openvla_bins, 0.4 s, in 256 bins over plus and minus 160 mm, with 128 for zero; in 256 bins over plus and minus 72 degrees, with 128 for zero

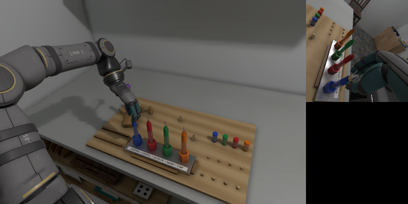R -66 42 625, 9 80 59, 56 45 -70, 19, tips 13 24 105, 20 56 105, 5 55 106. Base. Camera 1354, -9 -80 -59

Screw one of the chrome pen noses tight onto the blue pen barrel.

128 128 127 125 93 103 58 128 129 128 128 128 128 128 128 128 128 128 128
